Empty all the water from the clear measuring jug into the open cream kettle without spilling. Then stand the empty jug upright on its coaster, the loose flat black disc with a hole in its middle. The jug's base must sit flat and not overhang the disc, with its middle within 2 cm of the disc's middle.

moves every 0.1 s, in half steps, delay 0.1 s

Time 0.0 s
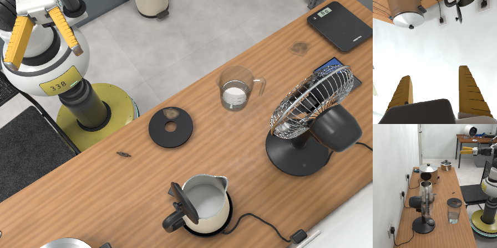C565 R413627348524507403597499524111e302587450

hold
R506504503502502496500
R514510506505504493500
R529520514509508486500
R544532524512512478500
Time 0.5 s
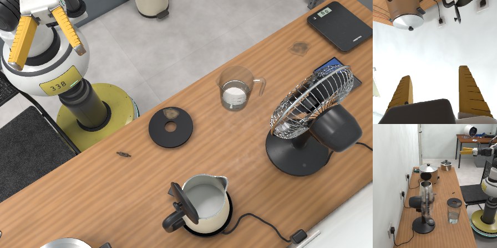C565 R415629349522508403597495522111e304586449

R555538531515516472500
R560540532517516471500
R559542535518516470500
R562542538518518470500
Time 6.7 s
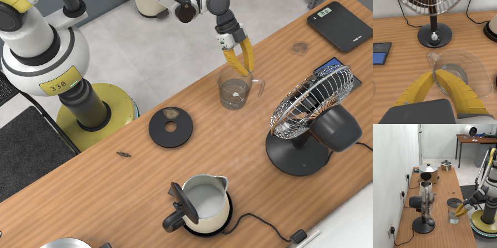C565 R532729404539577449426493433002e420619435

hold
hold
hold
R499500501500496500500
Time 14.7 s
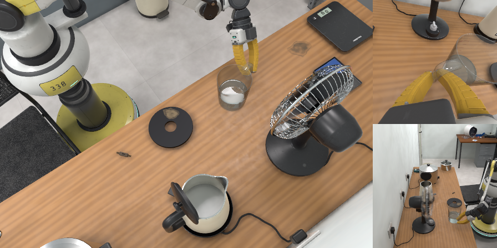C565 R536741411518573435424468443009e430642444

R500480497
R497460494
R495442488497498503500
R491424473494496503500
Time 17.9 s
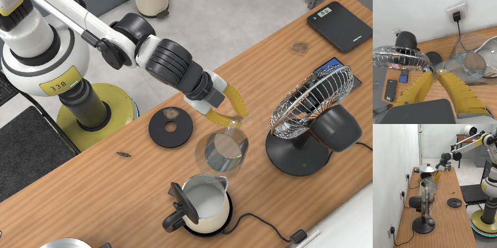C565 R517677335560580493440540431008e390598401

R484478474535498484500
R485478478529498484500
R489478483523498487500
R492482486517500489500
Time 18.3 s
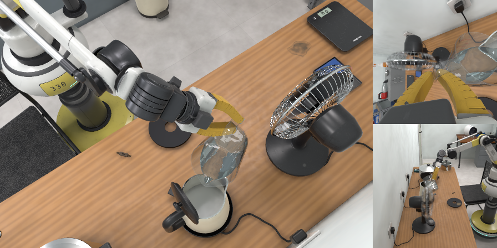C565 R514673330569571514447563443008e388601392

R492484488516500491500
R492486488515500489500
R492484488513500491500
R492486488512500492500
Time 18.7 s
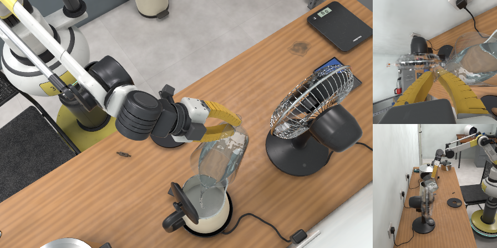C565 R513670328574564521451572451007e388603389

R493488490512498492500
R493488490510498491500
R492486488510500491500
R493488490512500489500
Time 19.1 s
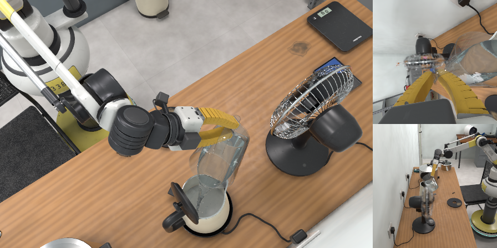C565 R512668325577557527456579457007e387605386

R493490490512498489500
R495490488513498488500
R492488488513498488500
R493488490512498486500
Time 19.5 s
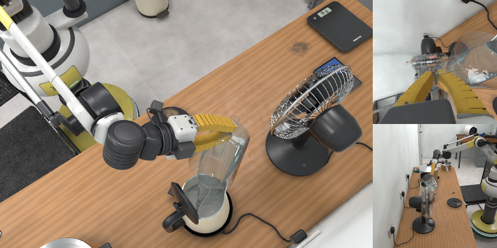C565 R510666323582548533464586465007e387607383

R492488488512498486500
R492488488512498486500
R492490488512498486500
R493490490512498486500
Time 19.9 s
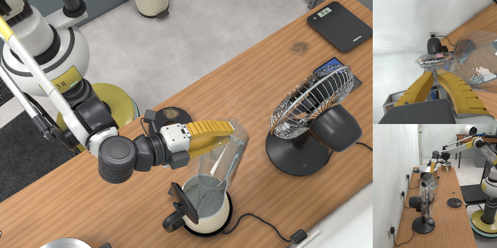C565 R509664321585536538473592472007e386610379

R493490487512498486500
R492490486513498488500
R492490486513498488500
R491490484512498489500
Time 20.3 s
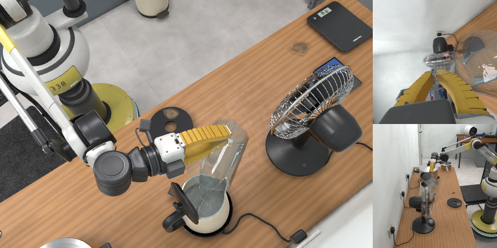C565 R507662318588523542483597482006e387615374

R489490485513500491500
R491490484514500492500
R491490484512500492500
R491490481512500492500
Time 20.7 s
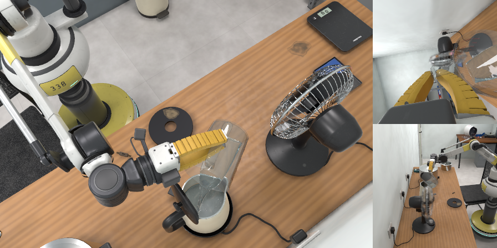C565 R506660315589515544488599490006e386617372

R488488481514500492500
R488486478516500491500
R490486477516500491500
R488484478516500491500
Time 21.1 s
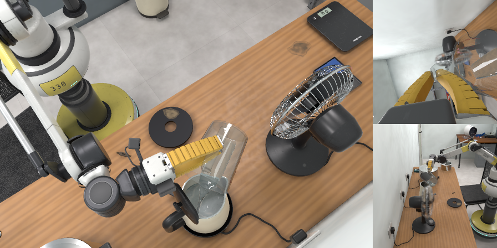C565 R503658310589504545495600502006e386622368

R488484478516500491500
R488484478516500491500
R491488481514500492500
R492490486512500495500
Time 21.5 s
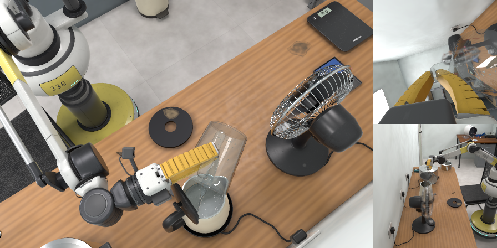C565 R501655306589494545500599512006e386625365

R493492490509500495500
R495494491507500496500
R496496493507500496500
R497496494
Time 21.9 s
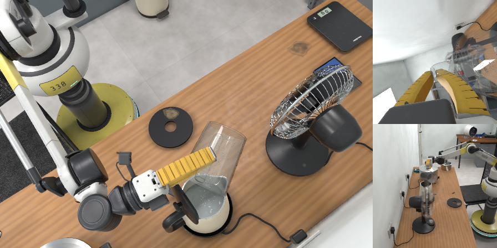C565 R500653304589489545503598518006e386628364

R499496496503500497500
hold
R499498499
hold
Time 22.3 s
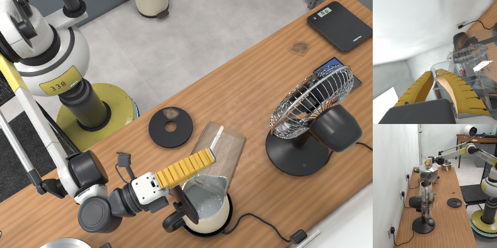C565 R499653303589487544505598520006e386629363

hold
hold
hold
R500500500503500500500
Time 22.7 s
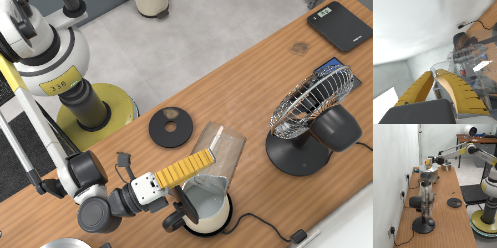C565 R499653303589487544505598520006e386629363

hold
hold
hold
hold
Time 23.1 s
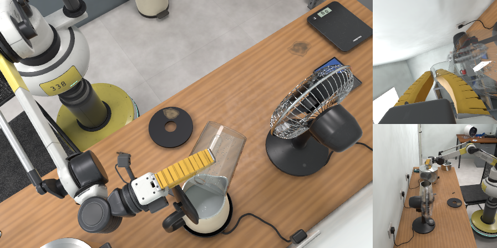C565 R499653303589486544505598521006e386629363

hold
hold
hold
hold
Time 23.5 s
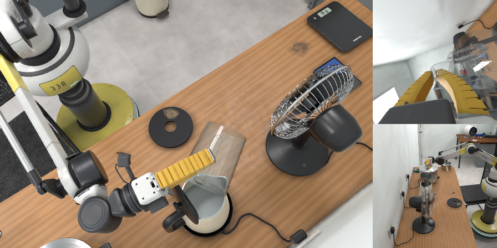C565 R499653303589486544505598521006e386629363

R504504507496500501500
R506508516490500504500
R513516529481500509500
R515520537475500515500
